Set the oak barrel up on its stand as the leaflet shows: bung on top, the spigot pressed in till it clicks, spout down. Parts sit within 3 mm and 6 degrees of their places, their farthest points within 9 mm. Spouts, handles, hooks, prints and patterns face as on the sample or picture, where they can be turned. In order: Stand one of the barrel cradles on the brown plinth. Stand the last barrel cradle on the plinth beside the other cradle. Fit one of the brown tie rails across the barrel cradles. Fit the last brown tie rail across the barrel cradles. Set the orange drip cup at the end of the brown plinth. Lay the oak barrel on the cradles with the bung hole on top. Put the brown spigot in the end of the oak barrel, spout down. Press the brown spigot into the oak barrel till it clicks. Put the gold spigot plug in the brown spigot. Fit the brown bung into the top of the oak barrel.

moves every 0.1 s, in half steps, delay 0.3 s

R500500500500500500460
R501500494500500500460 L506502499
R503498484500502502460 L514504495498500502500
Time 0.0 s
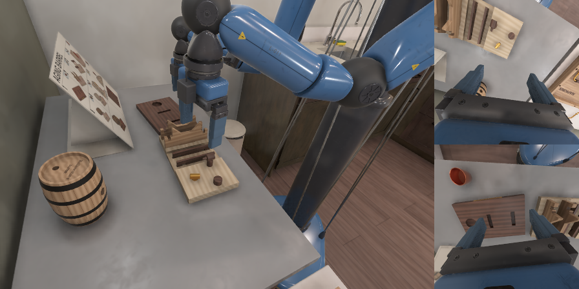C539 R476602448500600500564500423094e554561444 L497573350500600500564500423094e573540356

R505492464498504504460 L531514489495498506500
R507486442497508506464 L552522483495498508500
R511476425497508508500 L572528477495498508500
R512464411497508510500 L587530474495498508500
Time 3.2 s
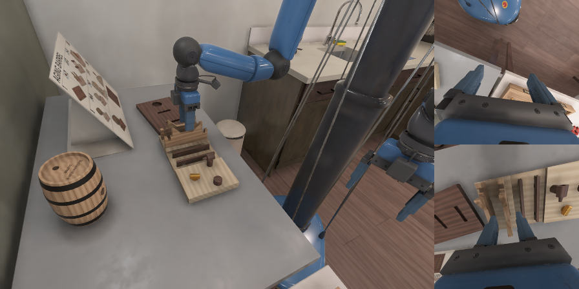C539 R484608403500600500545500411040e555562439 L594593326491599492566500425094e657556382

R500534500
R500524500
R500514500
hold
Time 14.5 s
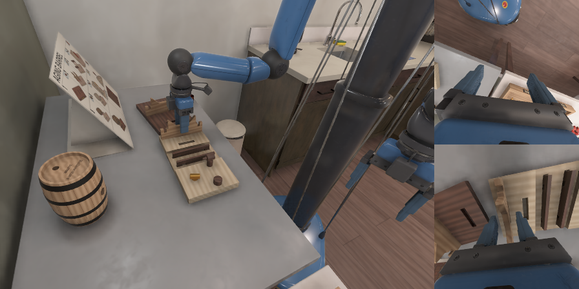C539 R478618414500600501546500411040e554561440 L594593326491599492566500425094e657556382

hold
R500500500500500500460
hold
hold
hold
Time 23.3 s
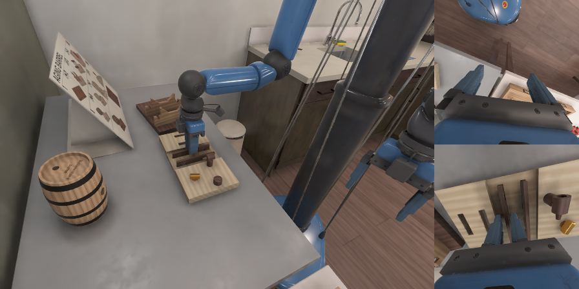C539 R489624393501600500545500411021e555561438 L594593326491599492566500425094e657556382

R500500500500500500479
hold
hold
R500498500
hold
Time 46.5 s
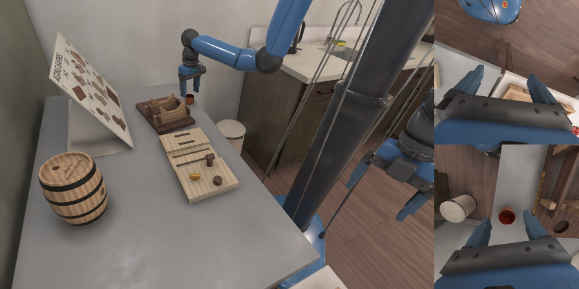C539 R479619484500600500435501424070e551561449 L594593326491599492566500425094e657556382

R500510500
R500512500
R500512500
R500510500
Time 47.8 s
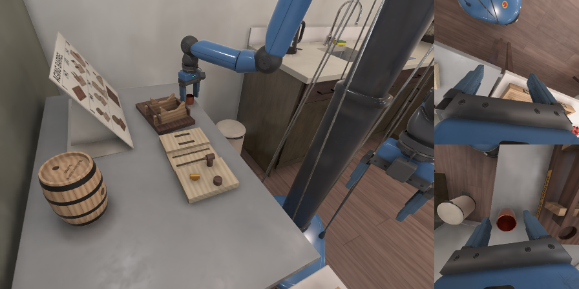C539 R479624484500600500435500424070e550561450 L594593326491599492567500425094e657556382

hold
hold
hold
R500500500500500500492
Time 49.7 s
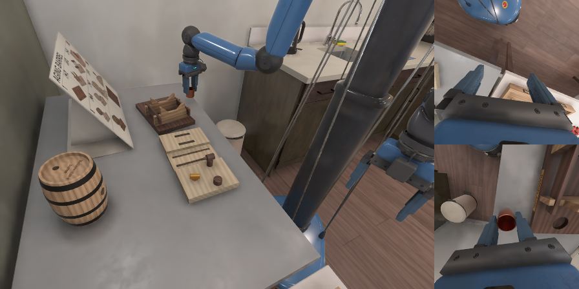C539 R479613486499600501433500425039e551561450 L594593326491599492566500425094e657556382

hold
R502496502
hold
hold
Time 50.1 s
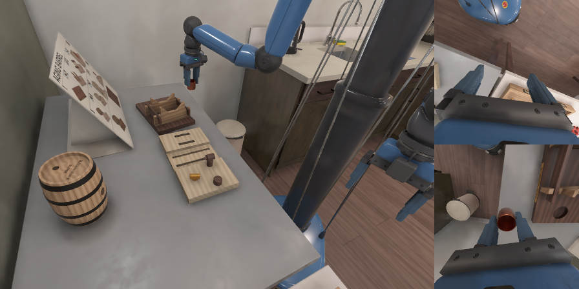C539 R480607489499600503431501428039e550561450 L594593326491599492566500425094e657556382

B501496504
B506485514
B512471528
B518459540
B521452546
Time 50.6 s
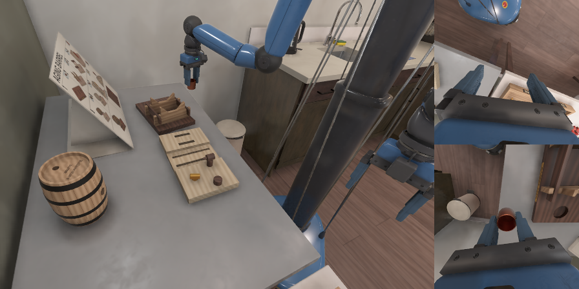C539 R479607488499600503432501427039e547561450 L594593326491599492567500426094e655556384

R487508504 B521452546
B518459540
B513471529
B506486515
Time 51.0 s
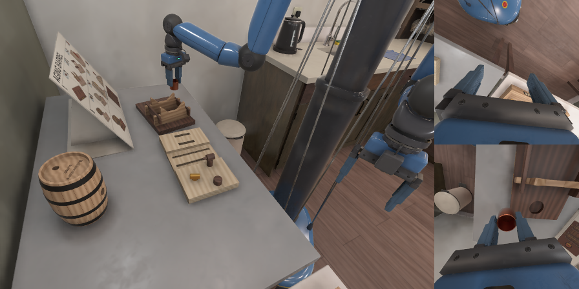C539 R452607480498600503441501419039e524561451 L587593334492599491576500435094e639556399

hold
hold
hold
hold
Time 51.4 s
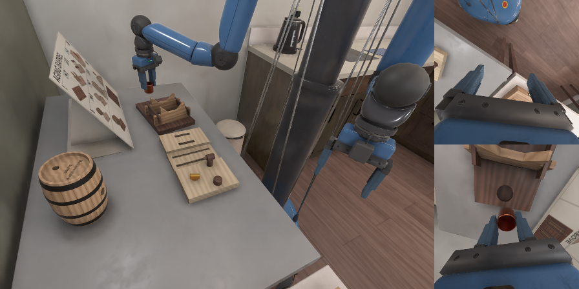C539 R435608473499600503447502415039e514561450 L580593337493599490580499441094e632556405

hold
hold
hold
hold
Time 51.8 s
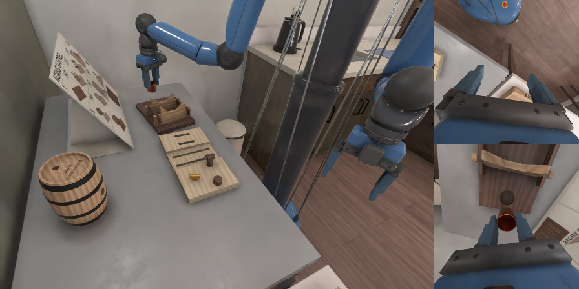C539 R439607473498600503447501415039e515561449 L584593337492599490580500440094e633556404

hold
R510496495
R514502490498502499500
R517510486497502497500
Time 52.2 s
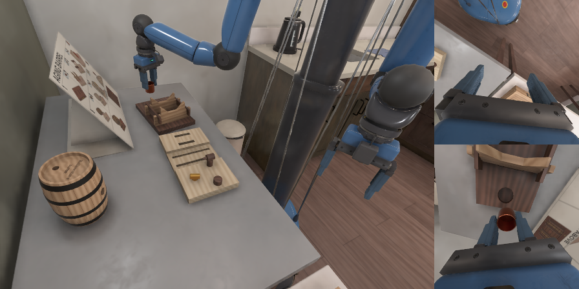C539 R437607473499600503447502415039e514561450 L582593337493599490580500440094e632556405

R520514483497502497500
R522520484496502499500
R521526486498502499500
R513526491498502499500
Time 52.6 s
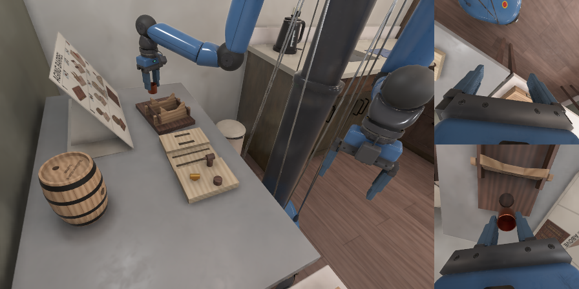C539 R441609471500600501446501416039e518561448 L582593337493599490580500440094e632556405

R505524497
R500518500
R498512499
hold
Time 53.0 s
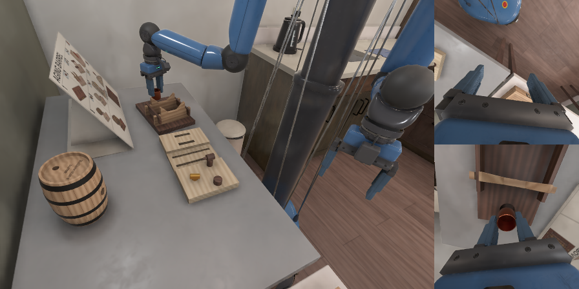C539 R444614468500600500445500417039e521562448 L582593337493599490580500440094e632556405

R500500500
hold
hold
R500502500
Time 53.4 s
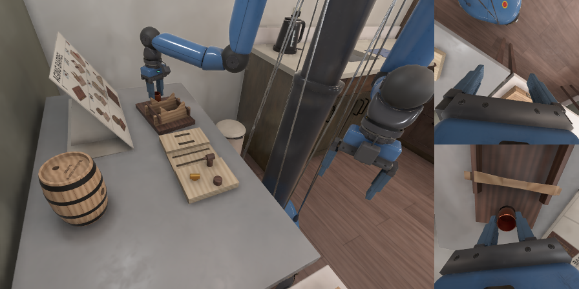C539 R444616468500600499445500417039e521562447 L582593337493599490580500440094e632556405

R500506500
R500510500
R500510500
R500510500
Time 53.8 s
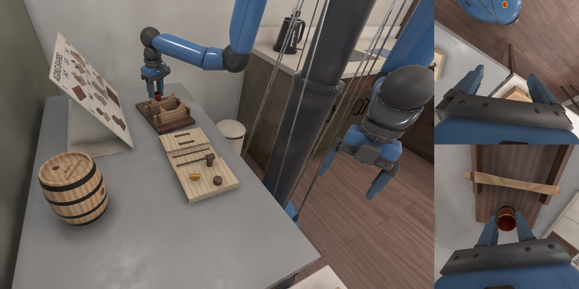C539 R444617468500600499445500417039e521562447 L582593337493599490580500440094e632556405

R500510500
R500510500
R500510500
R500512500
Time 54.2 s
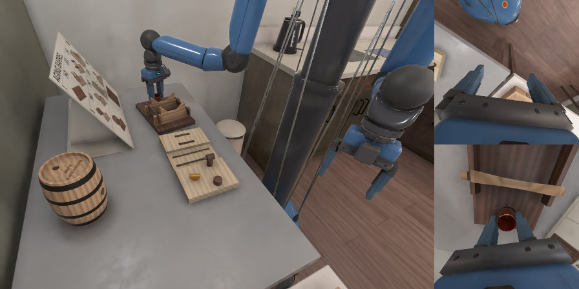C539 R444619468500600499445500417039e521562447 L582593337493599490580500440094e632556405

R502512499501500498500
R502510499
hold
hold
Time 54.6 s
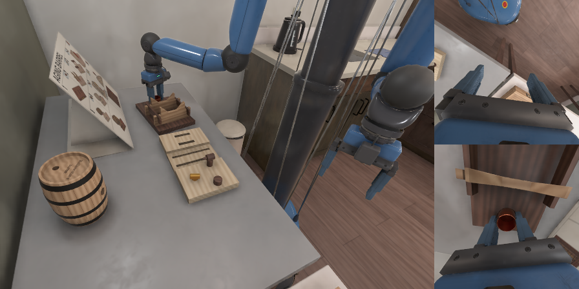C539 R444622469500600500445500417039e521562447 L582593337493599490580500440094e632556405

R500498500
hold
hold
hold
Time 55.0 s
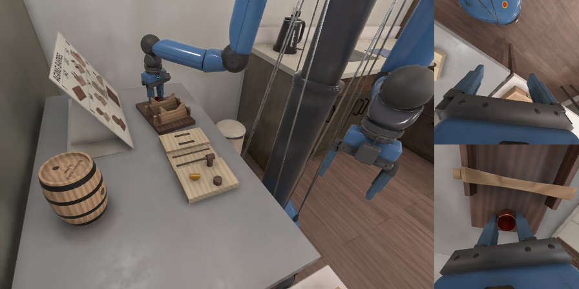C539 R444623469500600500445500417039e521562448 L582593337493599490580500440094e632556405

R500500500500500500523
hold
hold
hold
hold
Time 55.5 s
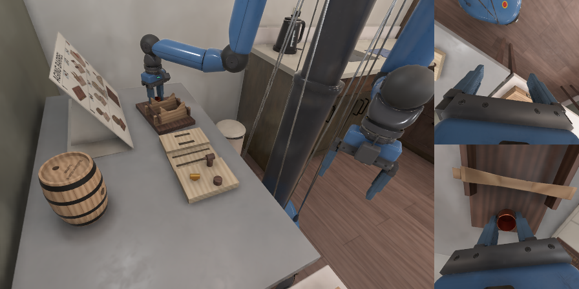C539 R444623468501600500445500417048e520562448 L582593337493599490580500440094e632556405

hold
R500496500
R500492500
R500482500
R499464498501502502500
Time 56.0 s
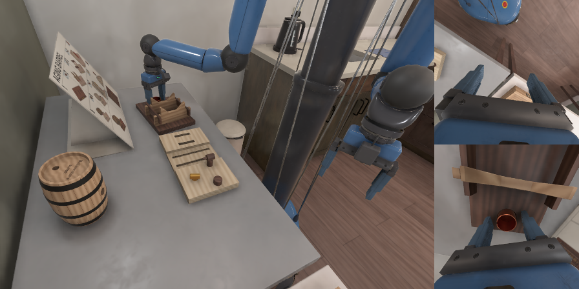C539 R444623468501600500445500417062e520562448 L582593337493599490580500440094e632556405

R493448489501504502490
R484436476503510505500
R474430461503516509500
R468432442502522513500
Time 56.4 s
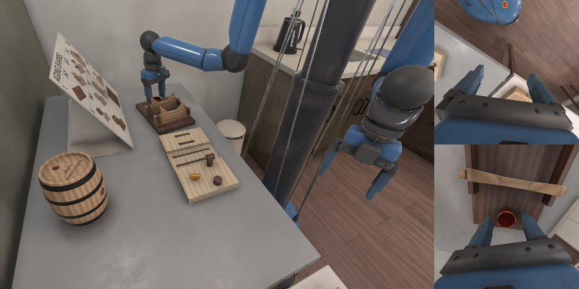C539 R443617468500600500444500417062e521562447 L582593337493599490580500440094e632556405

R463436428501528517500
R466438419499528518500
R470438413495526517500
R475442411492526514500
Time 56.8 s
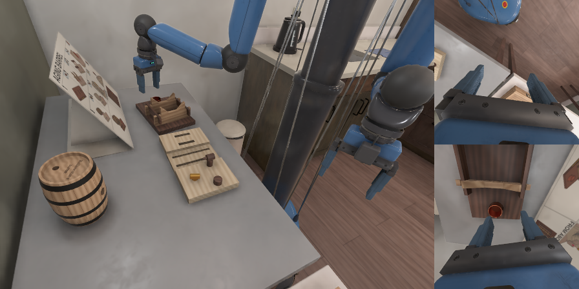C539 R437602458492600503433497426052e519562446 L582593337493599490580500440094e632556405

R478446408490526514500
R484448403486524512500
R489450400484522510500
R493454400483520507500
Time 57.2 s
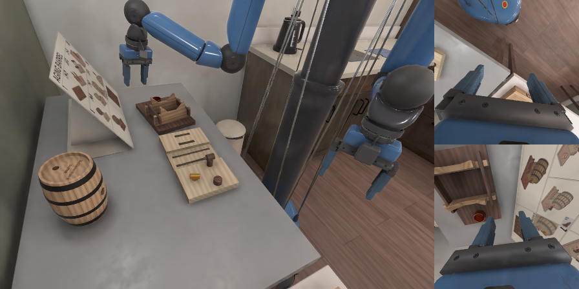C539 R431589439480598503420485441052e516561444 L582593337493599490580500440094e632556405

R497460399484518505500
R500464396483516501500
R504468392484516499500
R506472391484514497500
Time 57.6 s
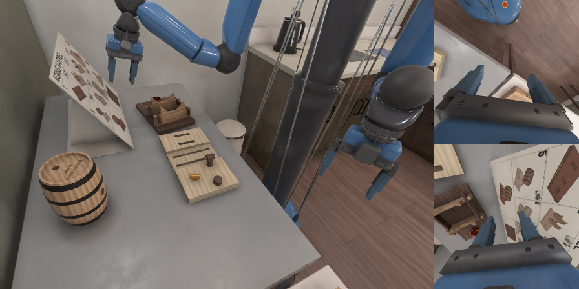C539 R429578416473596496413474457052e511560439 L582593337493599490580500440094e632556405

R508476392485512495500
R508482392486512492500
R508488392489512488500
R508494392491512487500
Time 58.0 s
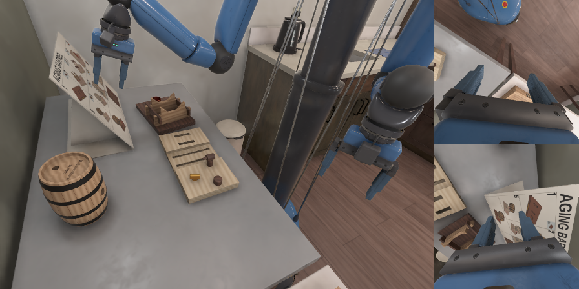C539 R430571393473596488409471471052e504558431 L582593337493599490580500440094e632556405

R506500391494510486500
R504508392498510485500
R500520398503512484500
R494534404508514481500
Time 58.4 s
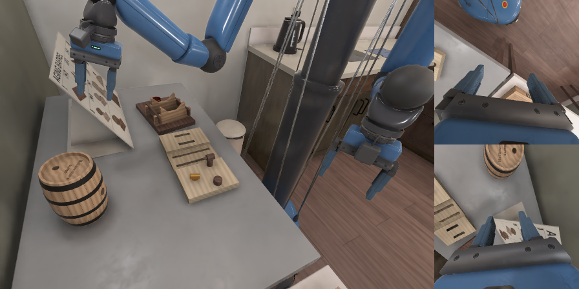C539 R432570369480597484404477482052e497552419 L582593337493599490580500440094e632556405

R488544417512514483500
R484548437515512486500
R482548457514510488500
R486536479511508491500
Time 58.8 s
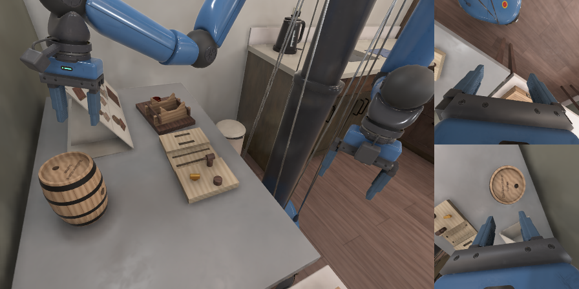C539 R431575347492599489401491491052e488542405 L582593337493599490580500440094e633556405

R490522493507506496500
R494510500
hold
hold
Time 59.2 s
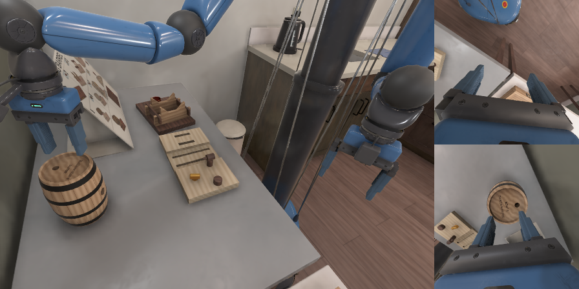C539 R428584338500600500400500497052e483532396 L582593337493599490580500440094e632556405

hold
R501504498
R500508494
R501512490500502500500
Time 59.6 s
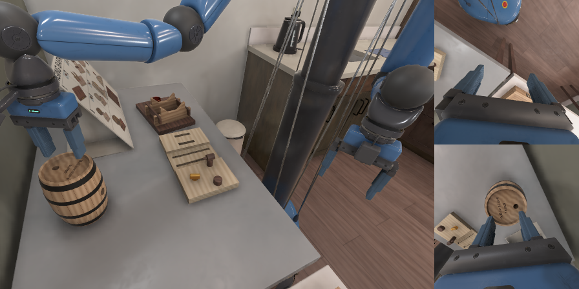C539 R428585338500600500400500498052e482532396 L582593337493599490580500440094e632556405

R502516488500504500500
R502522488
R501522490500502500500
R500518494
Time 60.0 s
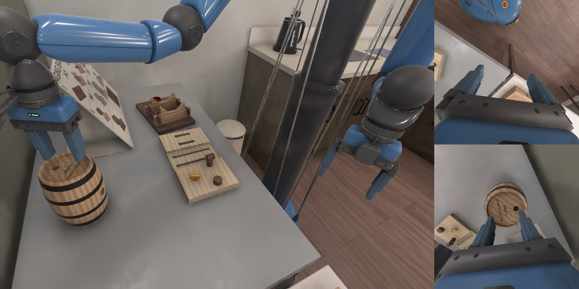C539 R428587337500600500400500499052e482531395 L582593337493599490580500440094e632556405

R499512498500500500540
R500508500500500500540
R500504500500500500540
R500502500500500500536
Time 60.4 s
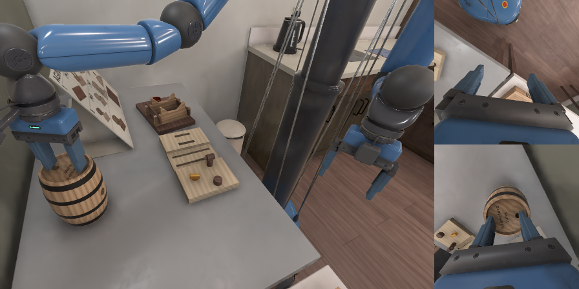C539 R428591335500600500400500500052e482529394 L582593337493599490580500440094e632556405

hold
hold
hold
hold
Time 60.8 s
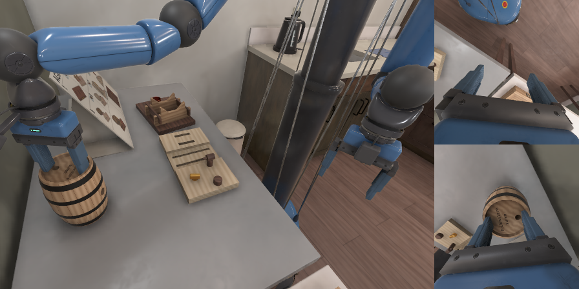C539 R428592335500600500400500500063e481529393 L582593337493599490580500440094e632556405

R500500500
R500498500
R500496500
R502492501
R502488501
R500486500
R500486500
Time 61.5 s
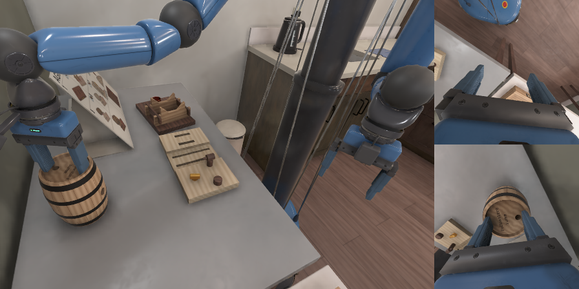C539 R428592335500600501400500500064e482530394 L582593337493599490580500440094e632556405

hold
hold
hold
hold
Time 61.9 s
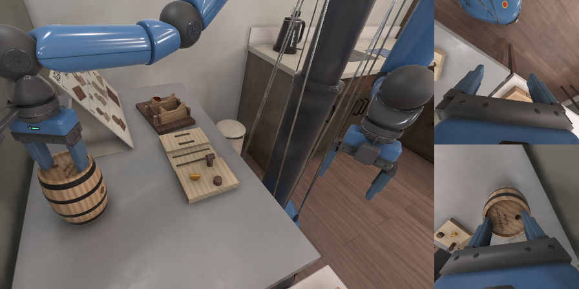C539 R428591335500600501400500500064e482529394 L582593337493599490580500440094e632556404

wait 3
R502492501
R502488501
R502480501498500499500
R507474498499500498500
R517464493498502493500
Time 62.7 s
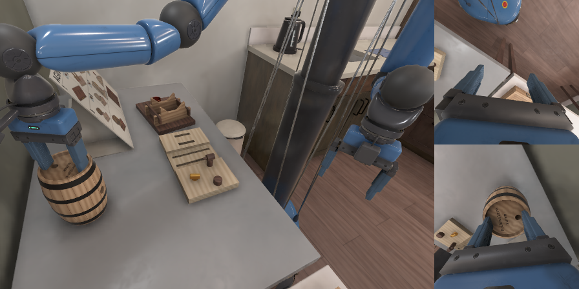C539 R428590335500600501400500500064e482529394 L582593337493599490580500440094e632556405

R525452487497504489500
R537446482497504482500
R551444476494506477500
R563450471494508473500
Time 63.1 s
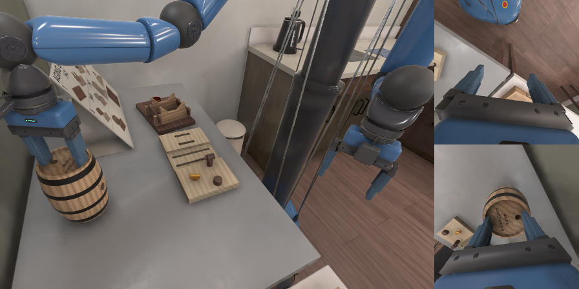C539 R430585333504600499400504502064e481529393 L582593337493599490580500440094e632556405

R573456468493508469500
R581468466492508466500
R585480467490510465500
R586488472490512465500
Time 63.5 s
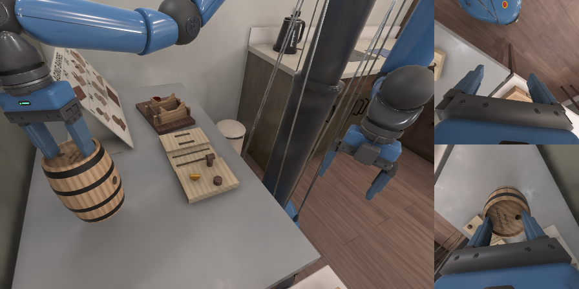C539 R442574328523597494403523506064e481526391 L582593337493599490580500440094e632556405

R583490475492512466500
R575486479492510470500
R568486483492508472500
R552484487493508475500
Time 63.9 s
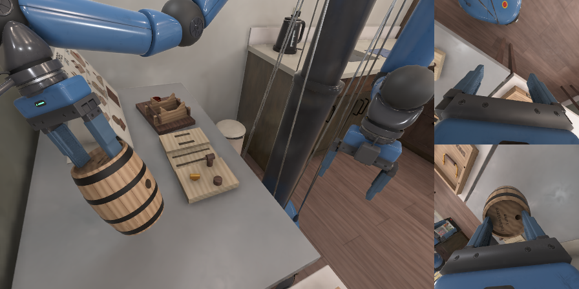C539 R460571321546588485413548511064e484529391 L582593337493599490580500440094e632556405

R540482491496506480500
R525482495496504486500
R515488498499502491500
hold
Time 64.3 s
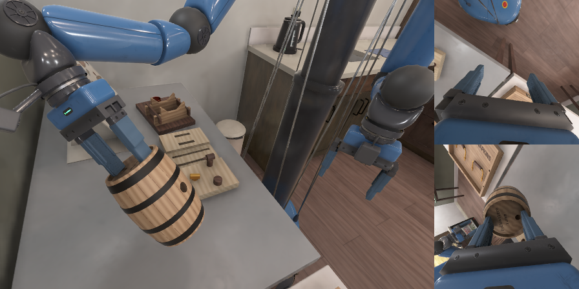C539 R473568317560576477424564513060e487533393 L582593337493599490580500440094e632556405

hold
hold
hold
B498497498
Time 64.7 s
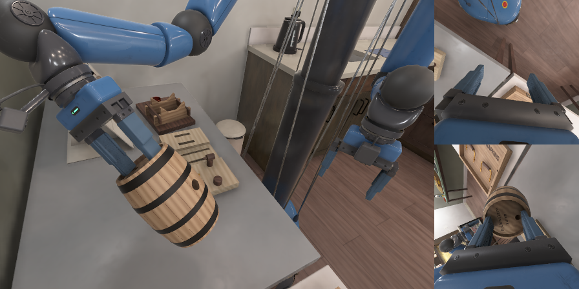C539 R476566316563574476427567514060e488533393 L582593337493599490580500440094e632556405

B495491493
R501494504 B492484488
B489478484
B486472480
B482467476
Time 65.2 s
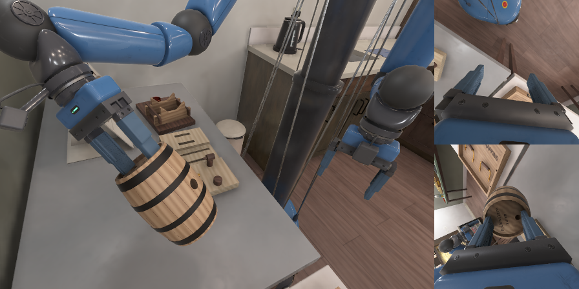C539 R474567319563574476427567515060e485533398 L580593338492599491579501439094e630556407

B480463473
B479461471
B478459469
B476457468
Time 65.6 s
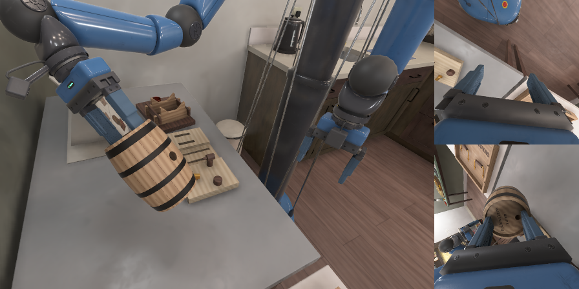C539 R461567341561574471428567520060e478533420 L568593353492599491575500434094e623556419

B475455467
B476456467
B477457468
B478459469
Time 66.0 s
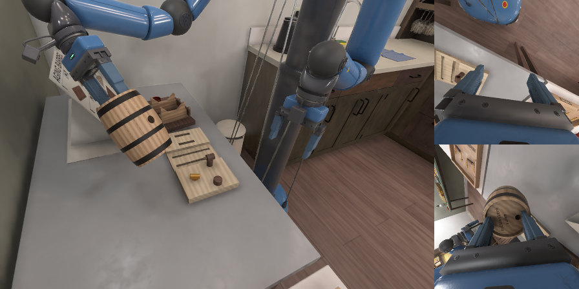C539 R445566373558574466430567526060e469533450 L554593374491599492569500427094e614556435

B479462472
R504496496498500498500 B482466475
B485471478
B487476481
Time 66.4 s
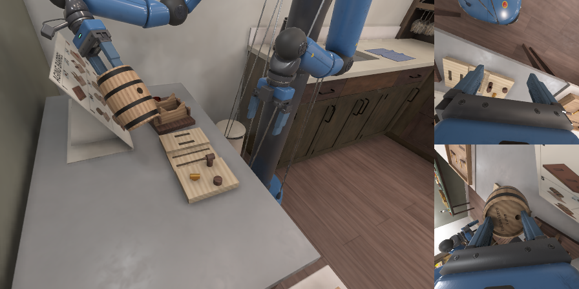C539 R432566407554574460433567533060e464533480 L540593398491599493561500421094e606556451

R500496496 B490481486
B493487491
B497493495
hold
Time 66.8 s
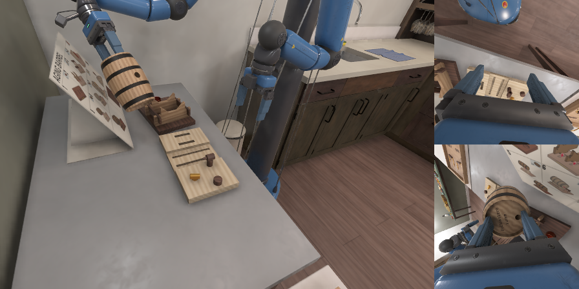C539 R426566429552574456436567537060e463533499 L533593414490599493556500417094e603556461

hold
hold
hold
hold
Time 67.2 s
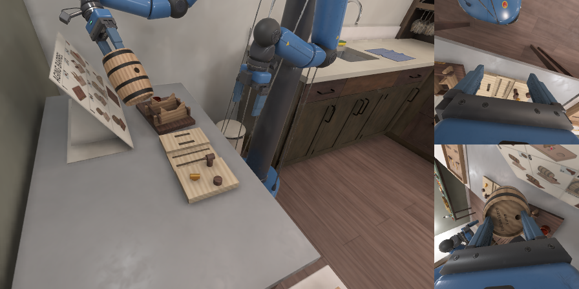C539 R425566434551574456436567538060e462533502 L532593417490599493555500416094e602556463

hold
hold
hold
hold
